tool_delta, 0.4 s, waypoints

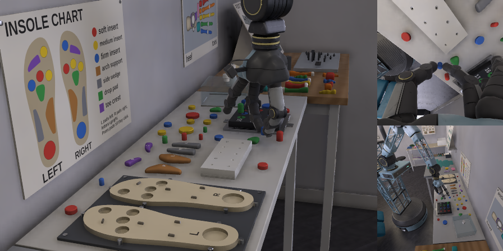R 160 349 1014, 0 100 2, -41 -2 91, 10, tips 0 -18 176, 30 118 162, 0 16 178, -30 118 162. Base. Camera 1210, -1 32 95, 100 3 0

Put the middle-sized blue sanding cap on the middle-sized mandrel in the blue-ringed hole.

R435622476498501489497t500501500i500500500m500498499 B500500500
